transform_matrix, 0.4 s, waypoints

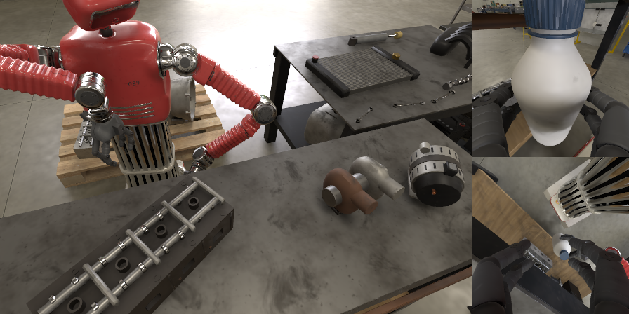R 348 12 941, 0 0 -100, -86 51 1, 60, tips 18 -38 146, 18 38 147, -18 38 146, -18 -38 146. L 359 163 623, 78 -50 -37, -54 -84 1, 86, tips 18 52 147, 18 -50 147, -18 -50 146, -18 51 146. Camera 998 300 1595, -67 10 -73, 11 99 3
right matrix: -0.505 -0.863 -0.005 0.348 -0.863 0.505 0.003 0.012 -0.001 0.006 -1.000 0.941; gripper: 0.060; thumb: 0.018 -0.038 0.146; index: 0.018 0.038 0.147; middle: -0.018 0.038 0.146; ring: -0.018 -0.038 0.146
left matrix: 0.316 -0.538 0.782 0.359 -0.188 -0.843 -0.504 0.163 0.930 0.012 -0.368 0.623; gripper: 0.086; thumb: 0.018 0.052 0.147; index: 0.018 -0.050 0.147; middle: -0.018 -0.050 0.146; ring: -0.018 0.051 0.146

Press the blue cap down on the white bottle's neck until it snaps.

right matrix: -0.505 -0.863 0.002 0.348 -0.863 0.505 -0.001 0.012 0.000 -0.002 -1.000 0.928; gripper: 0.061; ring: -0.018 -0.039 0.146
left matrix: 0.315 -0.537 0.783 0.359 -0.188 -0.843 -0.503 0.164 0.930 0.012 -0.366 0.610; gripper: 0.071; thumb: 0.018 0.015 0.141; index: 0.019 0.003 0.132; middle: -0.017 0.004 0.131; ring: -0.017 -0.003 0.132
